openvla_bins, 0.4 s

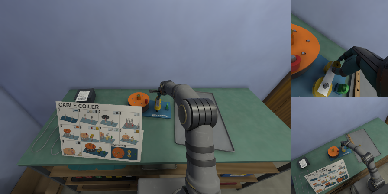R 91 2 849, -15 70 70, 16 -68 72, 10, tips 14 24 104, 14 56 105, 6 38 53. Base. Camera 675, 0 -74 -68

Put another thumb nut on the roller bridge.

128 129 129 128 128 128 49 127 118 130 127 139 130 128 128 128 128 128 128
